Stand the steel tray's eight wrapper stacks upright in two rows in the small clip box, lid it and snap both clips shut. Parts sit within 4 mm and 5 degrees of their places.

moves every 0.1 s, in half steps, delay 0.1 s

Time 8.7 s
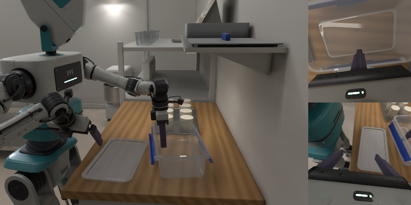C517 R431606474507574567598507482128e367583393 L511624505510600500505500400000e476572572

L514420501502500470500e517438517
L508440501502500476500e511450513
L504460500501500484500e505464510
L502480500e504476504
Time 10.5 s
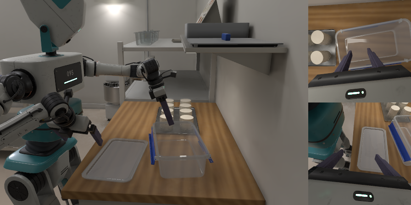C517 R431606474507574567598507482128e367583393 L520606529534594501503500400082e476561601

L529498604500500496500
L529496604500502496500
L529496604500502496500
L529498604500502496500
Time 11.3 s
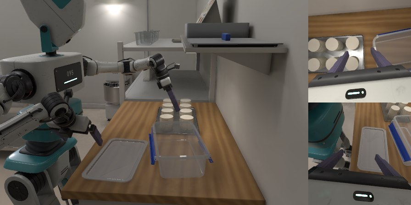C517 R431606474507574567598507482128e367583393 L531604575540591499500499400089e457560634

L529498602500502494500
L527496604
L529496604500500496500
L529496604500500494500e464482530
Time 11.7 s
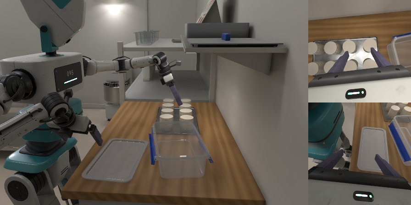C517 R431606474507574567598507482128e367583393 L537604598543590499498499400089e447558643

L529498604500502494500
L529496604500502494500
L529496604500502496500
L529496604500502496500
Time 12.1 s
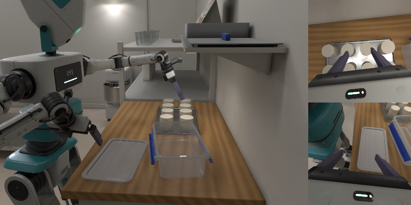C517 R431606474507574567598507482128e367583393 L543603621546589498497499400089e441556647

L529498602500502494500
L529500602
L527504602502500496500
L527516598502500494500
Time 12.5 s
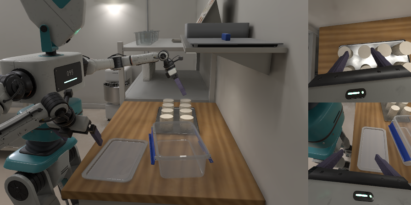C517 R431606474507574567598507482128e367583393 L549603645549587497495499400089e442556647

L526530590500502494500
L518540561500502494500
L510540529
L503524508502500496500
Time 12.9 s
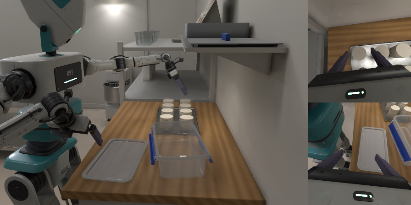C517 R431606474507574567598507482128e367583393 L553610661552585496494499400089e445558644

L502506500
hold
hold
hold
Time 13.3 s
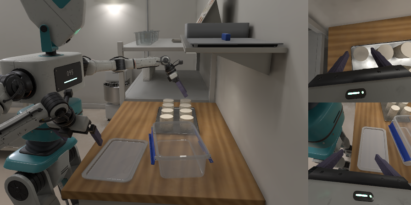C517 R431606474507574567598507482128e367583393 L553612661553585497494500400089e445559645

L500500500
L500504500
L500518500
L500534500
L500550500
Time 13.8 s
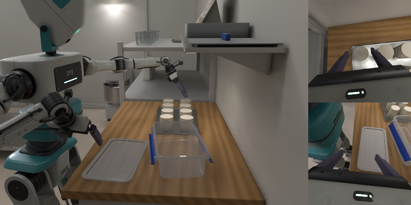C517 R431606474507574567598507482128e367583393 L553614661553585497494500400089e445560644

L500558498
L500550498
L500534500
L498518502
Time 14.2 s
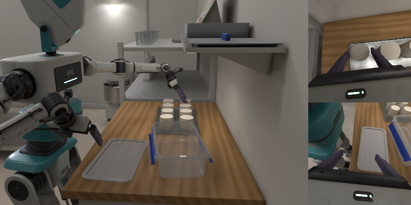C517 R431606474507574567598507482128e367583393 L553625661553585497494500400089e445563644

hold
L500500500
L500500500500500500477
hold
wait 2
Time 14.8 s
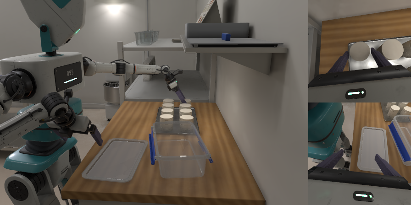C517 R431606474507574567598507482128e367583393 L553627661553585497494500400089e445563644

hold
L500500500
hold
hold
L500478500500502500494
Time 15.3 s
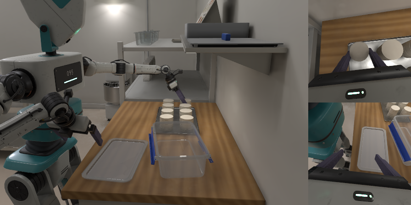C517 R431606474507574567598507482128e367583393 L553627661553585497494500400069e445563644

L500454500500504500500
L502420498500506500500
L500398496500508500500
L499392486500510498500
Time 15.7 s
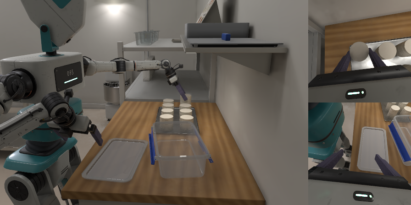C517 R431606474507574567598507482128e367583393 L553612661552585495489500401068e446559644

L494404468500512500500
L492432435500512500500
L490462409498512500500
L489486395498512500500
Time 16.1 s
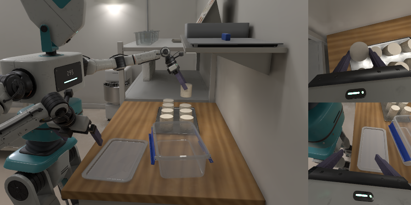C517 R431606474507574567598507482128e367583393 L552597648552585490481500402068e444555645

L487496393498510500500
L487498391500510500500
L487498391500510500500e502498498
L487500391498510500500e508498495
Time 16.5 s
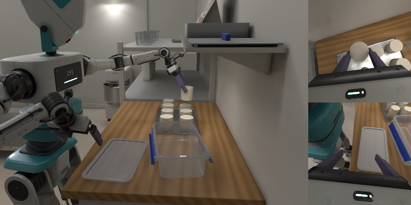C517 R431606474507574567598507482128e367583393 L550597624551585487474501404068e443556646

L487500393498510500500e513502491
L487500393498510500500
L487496393498510500500
L487498393500512500500
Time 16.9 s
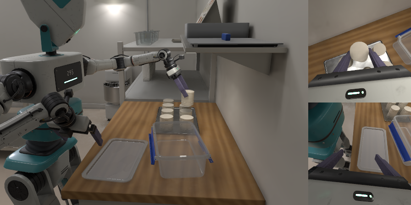C517 R431606474507574567598507482128e367583393 L548597600550585483467500406068e448557643

L487498393500512500500
L487498393498510500500
L487498393498510500500
L487500393500510500500
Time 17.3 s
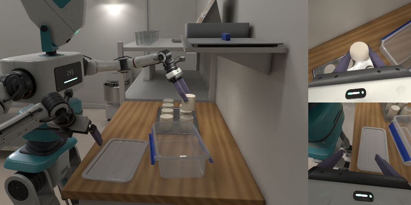C517 R431606474507574567598507482128e367583393 L546597577548585478459500409068e456559636

L487500393500510498500
L487498395498510498500e537498454
L487498395498510500500
L487498393498510500500
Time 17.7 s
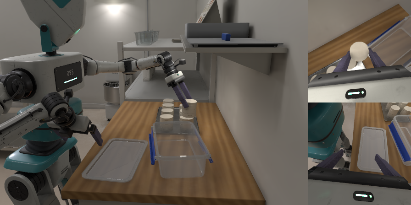C517 R431606474507574567598507482128e367583393 L544598553546585475453500412068e465559625

L487500393500510498500
L487498395500510498500
L487498395498510500500
L487498393498510500500
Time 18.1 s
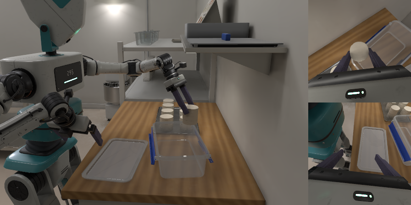C517 R431606474507574567598507482128e367583393 L542598529544585471446500416067e473560610

L487498393500510498500
L485498393500510498500
L485498395498510498500
L487498395498510500500
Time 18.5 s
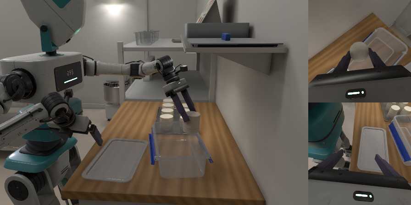C517 R431606474507574567598507482128e367583393 L539598506542585468440500420067e478559592

L487498395498510500500
L487498395498510498500
L489498401498508498500
L491498421500506498500
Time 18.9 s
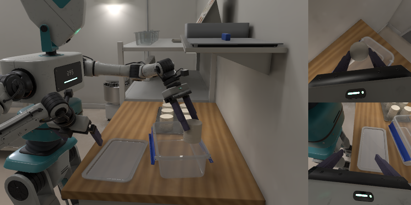C517 R431606474507574567598507482128e367583393 L537599483539585465435499424067e479557572

L494498447500506498500
L496496476
L498496494
hold
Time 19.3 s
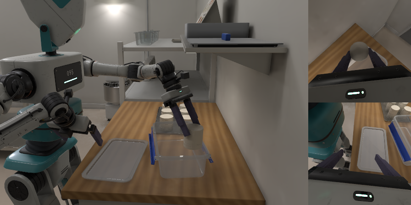C517 R431606474507574567598507482128e367583393 L537599475539585464433500426067e478556565

hold
hold
L498520502
L498548502
L500576502
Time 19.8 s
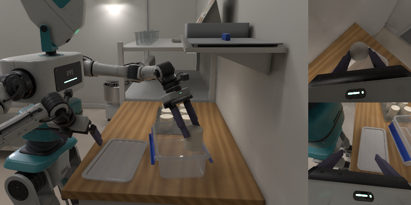C517 R431606474507574567598507482128e367583393 L536604475539585465433500426067e477559566

L500590502
L498586502
L498566500
L498546500
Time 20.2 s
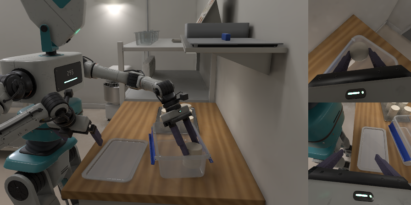C517 R431606474507574567598507482128e367583393 L536622476539585465433500426067e476568567

L500530500500500500511
L500516500
hold
hold
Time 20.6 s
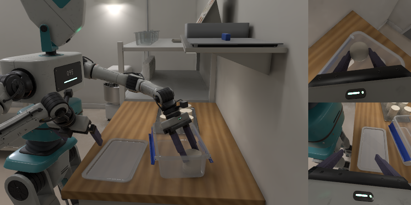C517 R431606474507574567598507482128e367583393 L536626475539585464433500426078e475570566

hold
hold
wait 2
L500480502
L500454502
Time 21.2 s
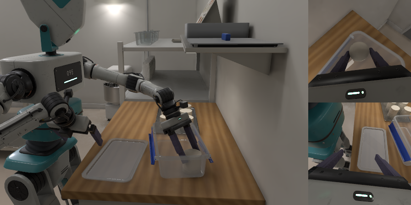C517 R431606474507574567598507482128e367583393 L536625476539585465433500426078e476570567

L500424502500496500500
L501412512500494500500
L505428544500492500500
L508456581500488502510
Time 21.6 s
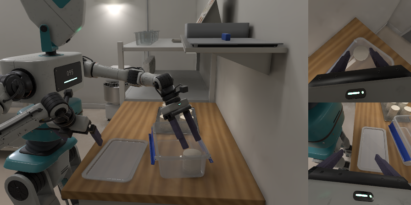C517 R431606474507574567598507482128e367583393 L536609480541585466436500423078e478562571

L513480601500488502500
L513496605502490502500
L511506605502490502500
L513506605500488500500
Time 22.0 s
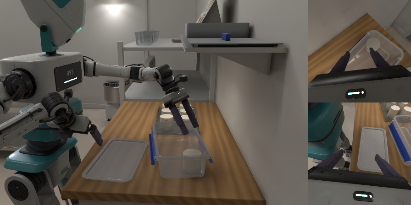C517 R431606474507574567598507482128e367583393 L538606503543585470442500418088e478562590

L513506607500488500500
L511506607502490502500
L511506605502490502500
L513506605500488502500
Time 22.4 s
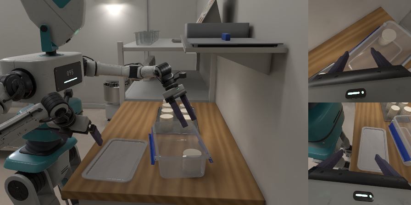C517 R431606474507574567598507482128e367583393 L540607526545585474450500414088e473564608

L513504607500488502500
L511504607502490502500
L511504605502490500500
L513504605500488500500
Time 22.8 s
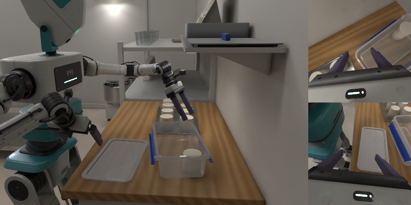C517 R431606474507574567598507482128e367583393 L543608550547585478457500410088e465563623

L513506607500488502500
L511506607502488502500
L511504605502490500500
L513504605502490500500
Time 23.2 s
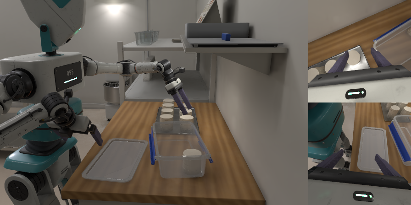C517 R431606474507574567598507482128e367583393 L544609573548586482465500406088e456562635

L513504607500488500500e461486539
L511504607500488500500e463484536
L511504607500488500500e470488528
L511504605500490500500e472490524
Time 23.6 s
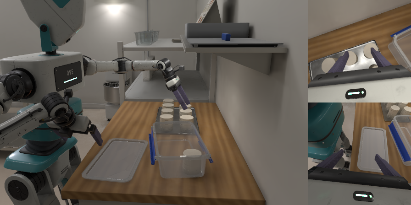C517 R431606474507574567598507482128e367583393 L547610597549586486473500404088e448559642

L511504605502490502500
L511504605502488500500
L511504603500488500500
L511504601500490500500
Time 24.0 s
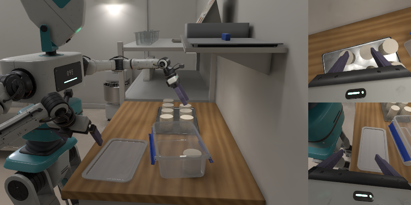C517 R431606474507574567598507482128e367583393 L548611620550586490481500402088e442558646

L509502579502492500500
L504502552502494500500
L502502526
L501500508500498500500
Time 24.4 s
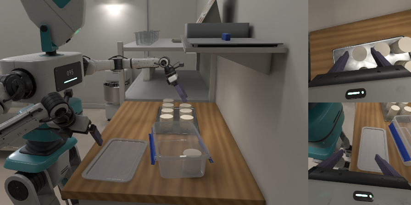C517 R431606474507574567598507482128e367583393 L549612633550586493485500401088e441558647

hold
hold
L500500500
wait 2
L500518500
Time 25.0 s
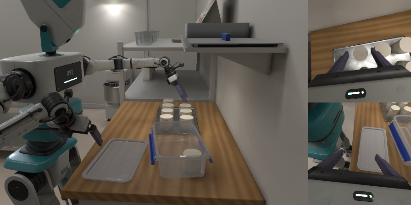C517 R431606474507574567598507482128e367583393 L549612633550586493486500401088e441558647

L500536500
L500552498
L500558498
L500550500
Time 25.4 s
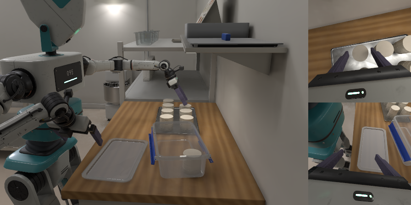C517 R431606474507574567598507482128e367583393 L550620633550587493486500401088e441560646

L500534500
L500518500
hold
hold
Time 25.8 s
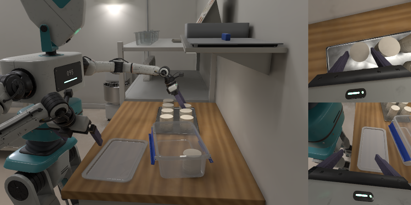C517 R431606474507574567598507482128e367583393 L549627633550587493486500401088e442561646

L500498498500500500477
hold
L500500500
hold
hold
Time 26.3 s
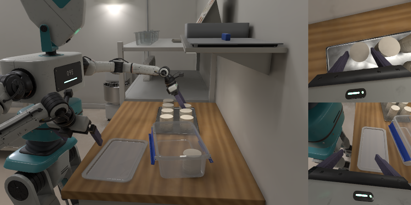C517 R431606474507574567598507482128e367583393 L549627633550586493486500401073e442561646

hold
hold
hold
L500478500500502500495
L500454500500504500500
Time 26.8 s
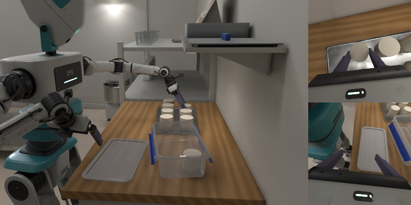C517 R431606474507574567598507482128e367583393 L549626633549587493485500401067e442561646

L502420498500508498500
L498400496500510500500
L497394486500512500500
L496404470500514500500
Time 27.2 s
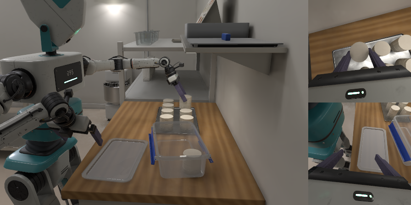C517 R431606474507574567598507482128e367583393 L549606632549587489478500402067e442557646

L492432437500514498500
L488460409500512498500
L487484395500512500500e517496489
L487496393498512500500e519496487
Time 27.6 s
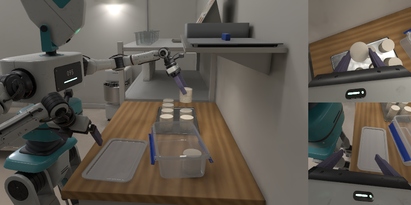C517 R431606474507574567598507482128e367583393 L547596614548587485469501405067e445556645

L487500395498510500500
L485500393500510500500
L485500393500512500500
L487500393498512500500
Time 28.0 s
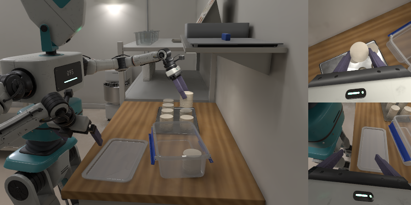C517 R431606474507574567598507482128e367583393 L545597590546587481461501408067e451557640

L487500395498512500500
L485498395498512500500
L485498395500510500500
L485498393500510500500
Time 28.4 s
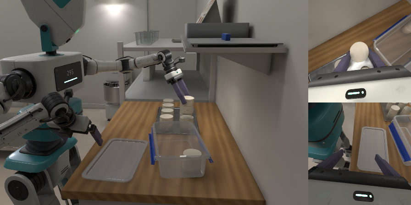C517 R431606474507574567598507482128e367583393 L543597567544587477454500411067e459558632

L487500393500512498500
L487500395498512498500
L485500395498512500500e536496442
L485498395498512500500
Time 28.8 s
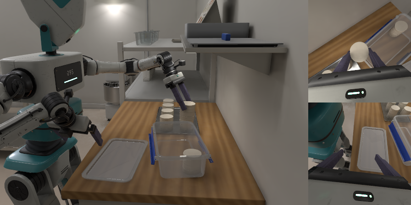C517 R431606474507574567598507482128e367583393 L540598543542587473446500416067e468559619

L487498395498510498500
L487500395500510498507
L485500395500512500500
L485498395498512500500
